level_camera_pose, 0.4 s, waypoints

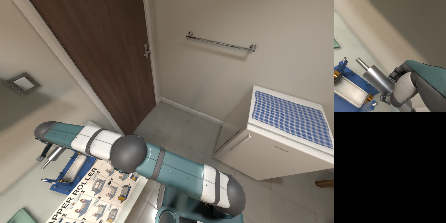R -557 583 208, -3 100 -1, -95 -2 30, 33, tips 14 21 124, 20 68 126, 3 69 125. Base. Camera 803, 0 80 60, 100 0 0
R361646302497600499405498530033t500500500i500500500m500500500 B500500500

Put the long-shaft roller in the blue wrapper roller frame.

R361645302497600500404497530018t506545480i500467486m501485494 B500500561
